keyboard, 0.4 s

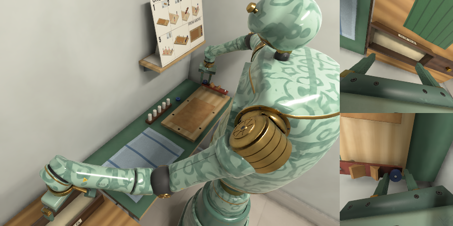R 289 794 1228, 0 100 0, -96 0 28, 40. L -303 702 330, -23 97 10, -38 1 -92, 110. Base. Camera 882, 4 67 74, 100 -6 0

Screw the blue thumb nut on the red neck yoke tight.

R> q48
